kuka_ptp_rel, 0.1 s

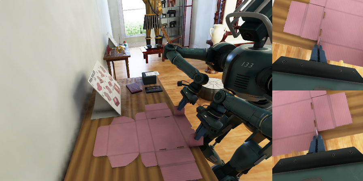R joints 100 22 -109 132 -120 88 -64, 373 -70 838, 50 -8 -86, -6 -100 6, 4. L joints 92 50 -104 139 -129 84 -90, 388 164 838, 50 3 -87, -6 -100 -7, 4. Torso joints 289. Base. Camera 702 646 1379, -10 -88 -47, -98 16 -8

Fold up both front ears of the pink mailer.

R: GRIP(0.2)
L: PTP_REL {A1 -0.04, A2 -0.06, A3 -0.01, A4 0.07, A5 -0.10, A6 0.11, A7 0.19}
L: GRIP(0.3)
